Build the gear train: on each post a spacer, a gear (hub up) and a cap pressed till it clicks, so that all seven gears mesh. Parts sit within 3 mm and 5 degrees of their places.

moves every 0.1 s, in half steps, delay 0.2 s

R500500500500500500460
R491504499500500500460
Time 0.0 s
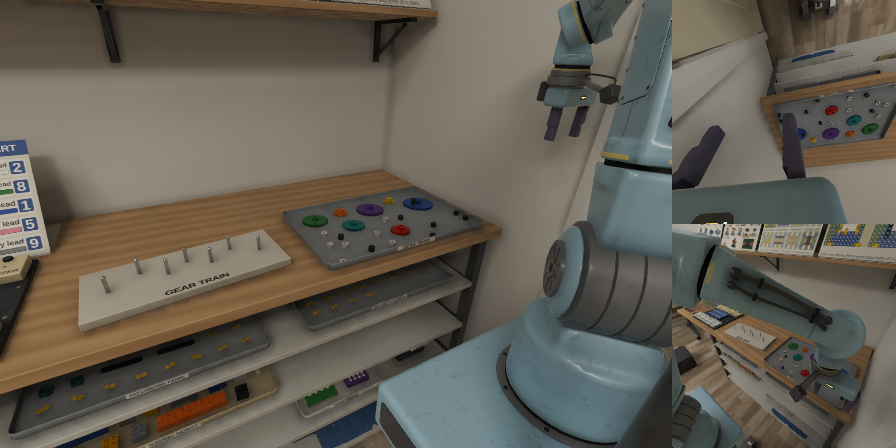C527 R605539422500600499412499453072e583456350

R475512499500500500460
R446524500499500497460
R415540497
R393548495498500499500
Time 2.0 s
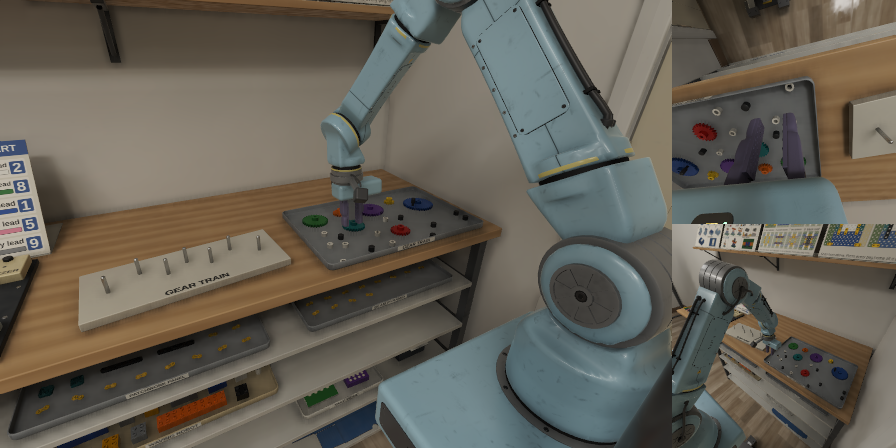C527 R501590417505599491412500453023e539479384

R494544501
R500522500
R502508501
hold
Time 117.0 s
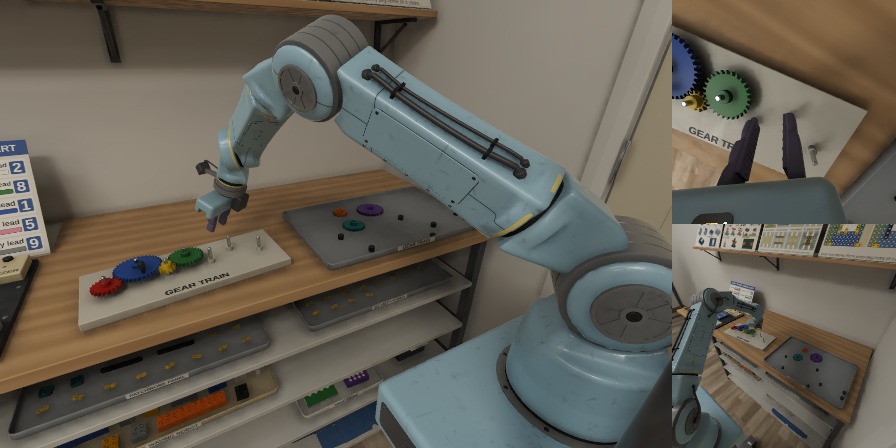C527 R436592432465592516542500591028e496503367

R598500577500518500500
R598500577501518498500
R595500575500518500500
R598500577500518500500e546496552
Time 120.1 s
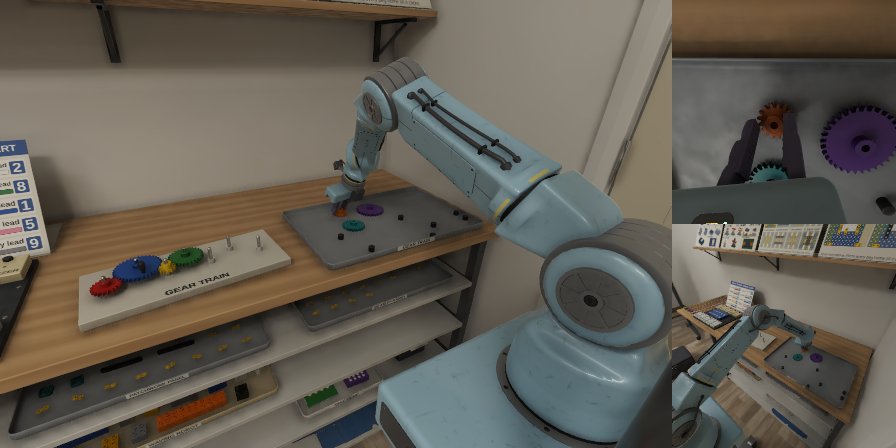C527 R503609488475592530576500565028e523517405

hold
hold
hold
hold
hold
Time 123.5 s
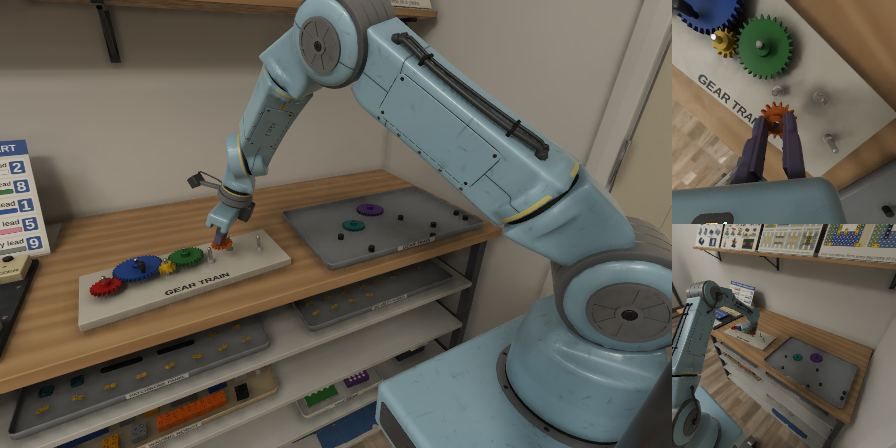C527 R436593413461592504508500600017e500496364

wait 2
R492502502
R482504503
R472504504
R467504503500498500500
R473504502
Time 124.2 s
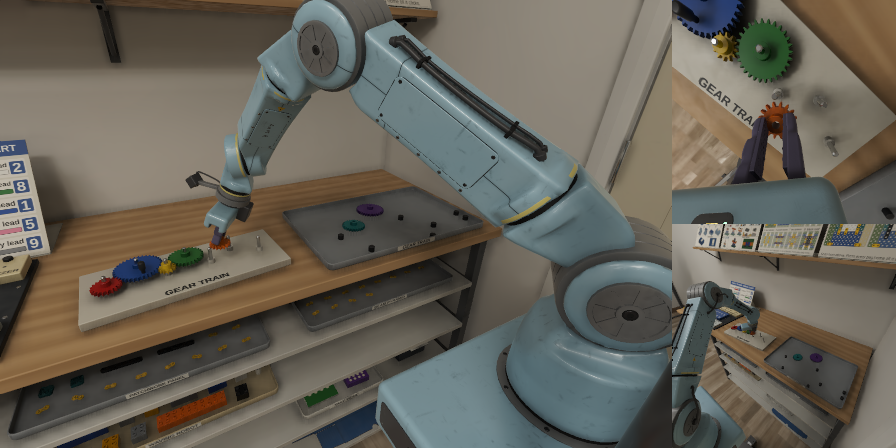C527 R433594413461592504508500600017e498498364

R483504501
R493506500
R497512501
R499514502
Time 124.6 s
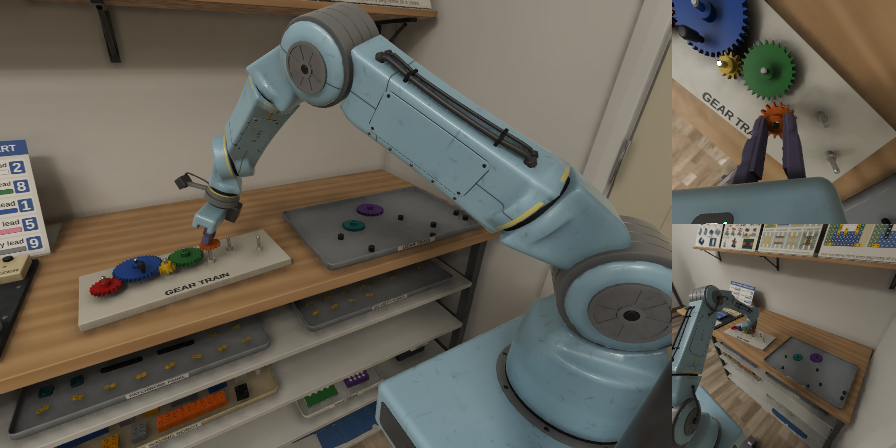C527 R428595414461592503507500600017e495502364

R500512500
hold
hold
hold
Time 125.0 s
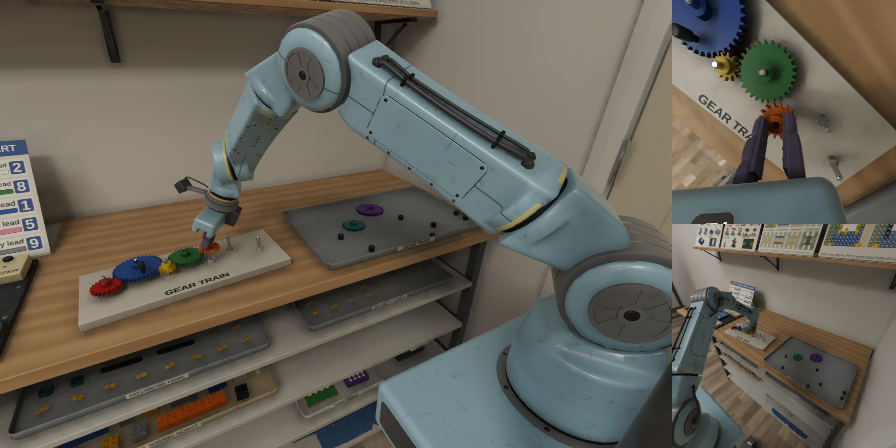C527 R428597414461592503507500600017e495503364

R500514500
R500526500
R499528502
R502520501
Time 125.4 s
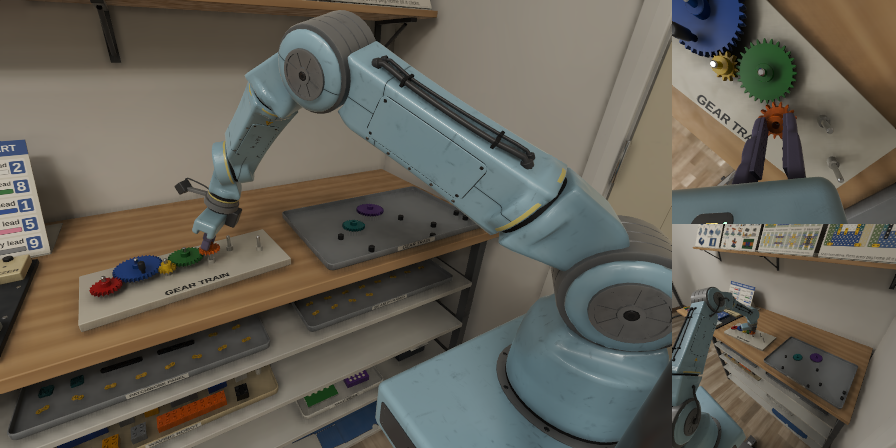C527 R428599414461592503507500600017e494504365

R502512501
hold
hold
R501502503500500500510
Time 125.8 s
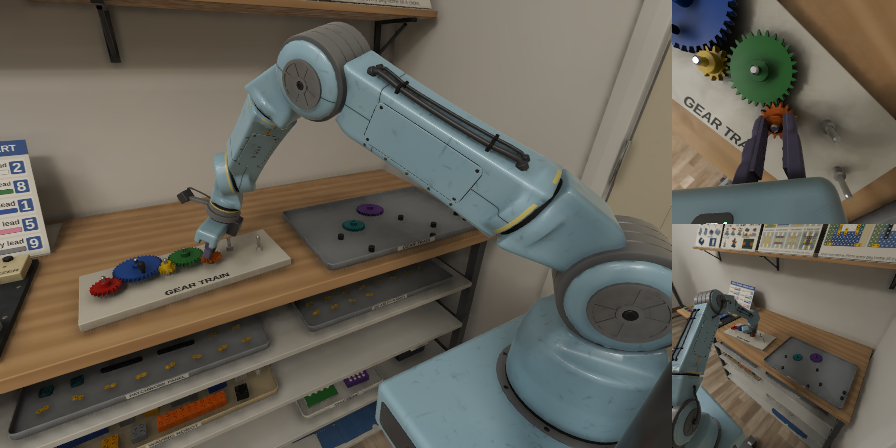C527 R428603414461592503507500600017e494506366

R500500504
hold
hold
R500500500
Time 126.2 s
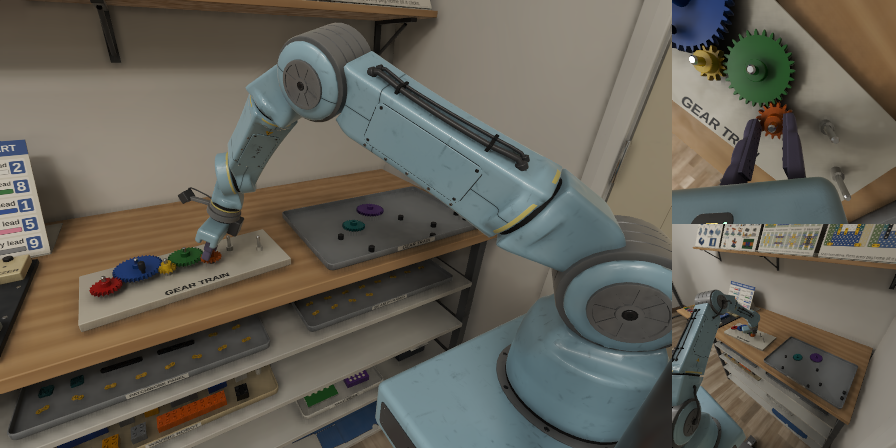C527 R428603415461592503507500600028e494506367

hold
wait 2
R502482501
R509464505500502500500
R527452521500508500500
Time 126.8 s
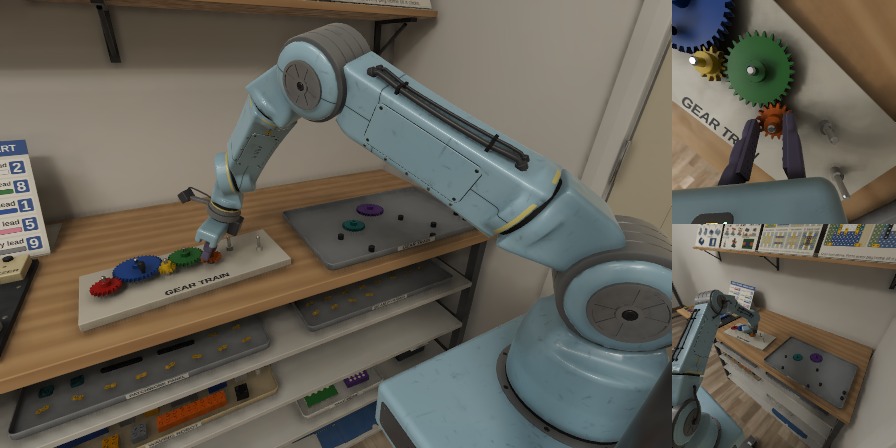C527 R428601415461592503507500600028e494505366

R549452539500514500500
R577468559500520500500
R594488572500524500500
R601500581498528499500
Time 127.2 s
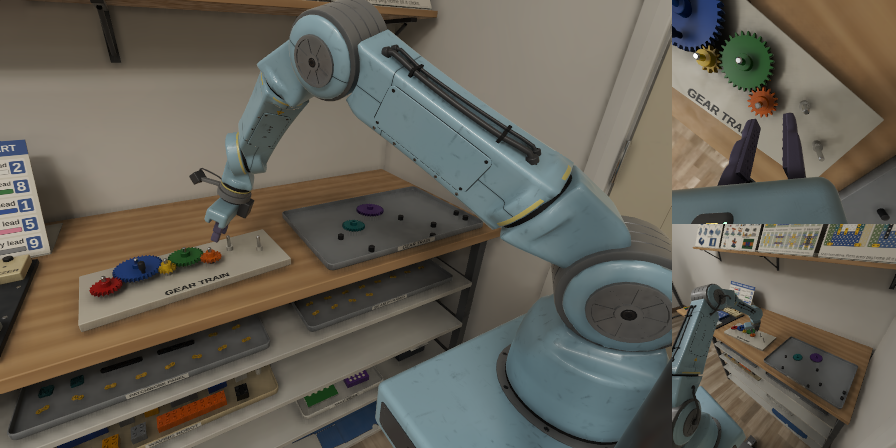C527 R438592422461592507517500599028e500497367

R606500584498528499500e547484545
R605500581500526500500
R605500581500528500500
R603500580500528500500
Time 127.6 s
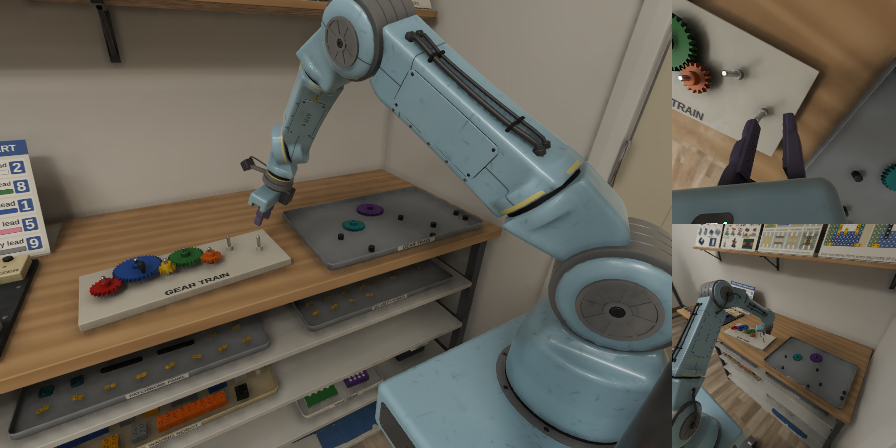C527 R461592440464592514537500593028e510494377

R603500580500528500500
R609500583501528498500
R607500582501528498500
R603500580500528500500
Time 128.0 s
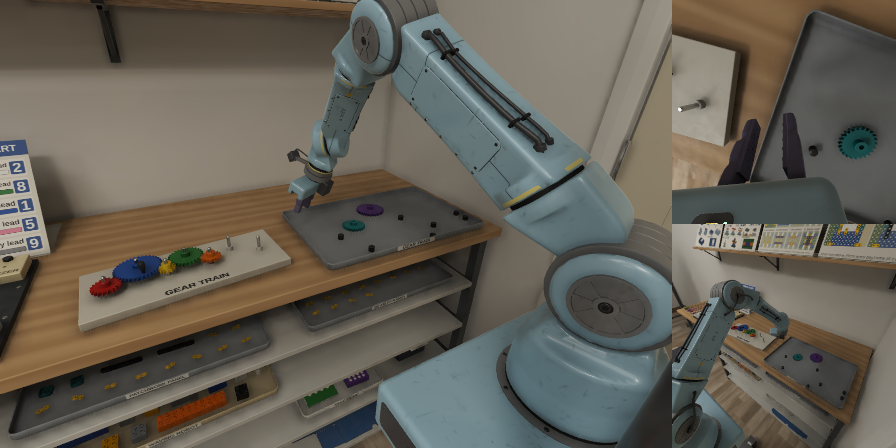C527 R484592458468592522555500583028e518494385

R603500580500526500500
R605500581500526500500
R605500578500528500500
R601504576500528500500
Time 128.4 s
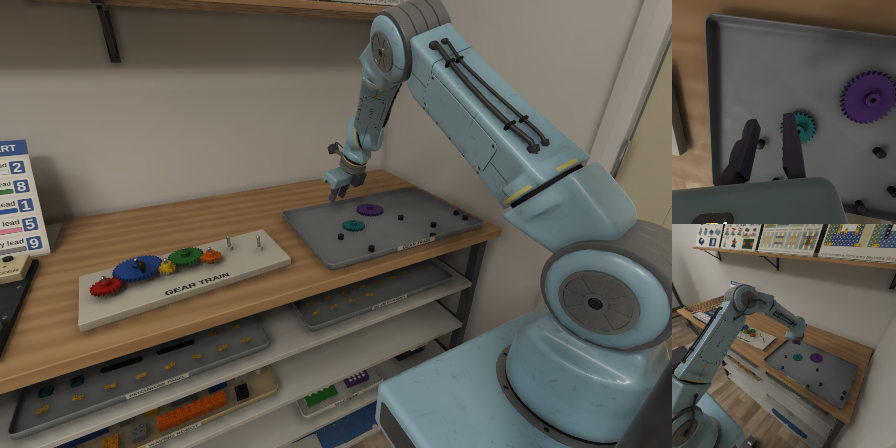C527 R506592475473592527571500570028e526497395

R593508571502524501500
R576528556500518500500
R548544537501512498500
R522544518
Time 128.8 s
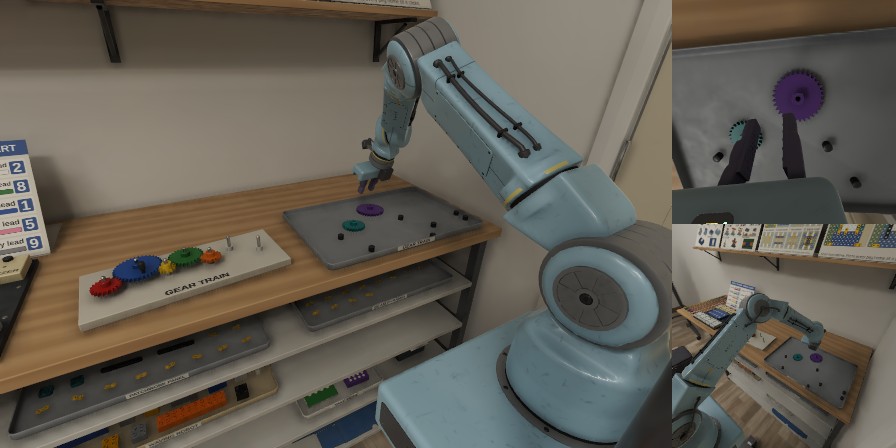C527 R526595490478592532583500556028e534505404

R507530507502502501500
R502516501
hold
hold
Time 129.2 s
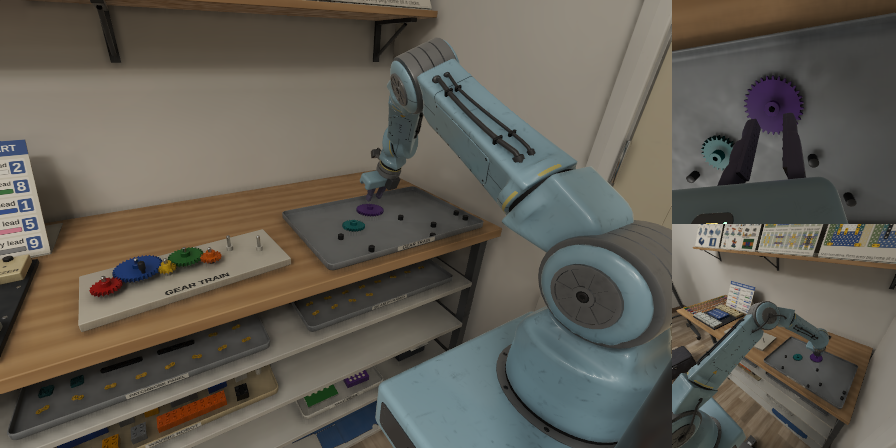C527 R529602493479592533584500554028e535510408

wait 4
R496508502
R494516506
R490526508
R489530507
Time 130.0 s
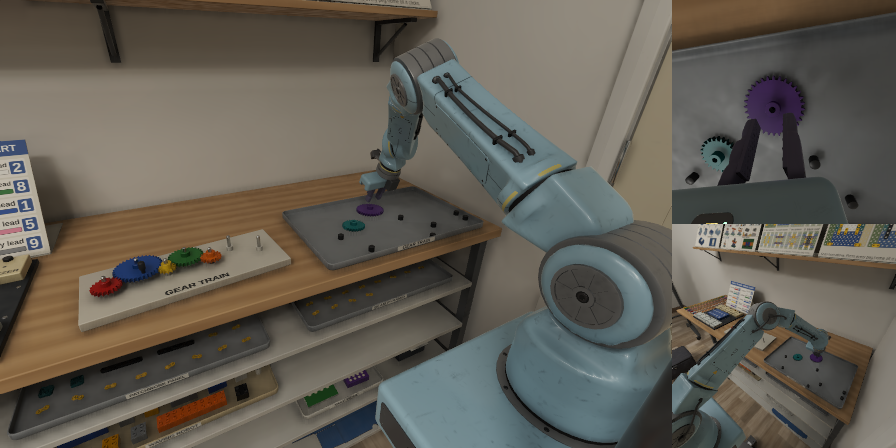C527 R529603493479592533584500554028e535511408

R491526504
R494516501
R498508499
hold
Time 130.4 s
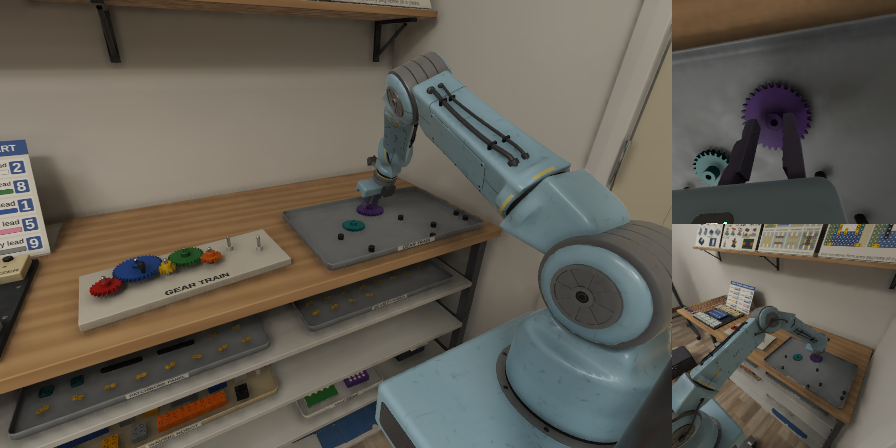C527 R527608494479592533584500554028e534515410

hold
R502498501500500500472
hold
hold
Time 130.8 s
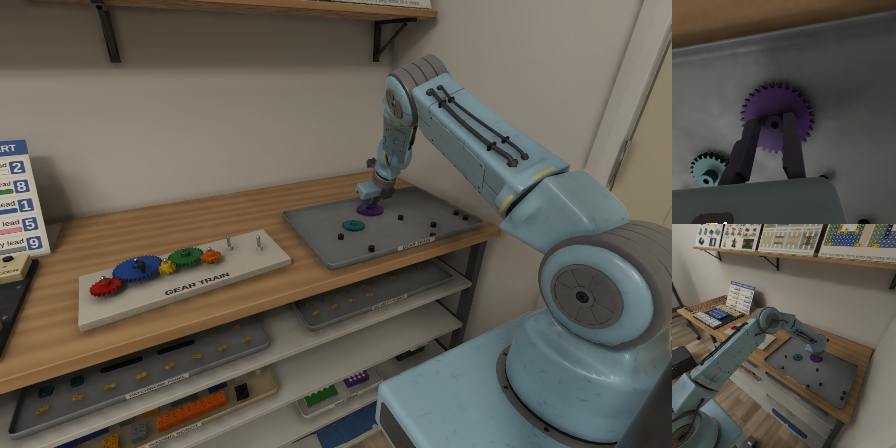C527 R527609494479592533584500554027e534515410

hold
hold
hold
R500486500
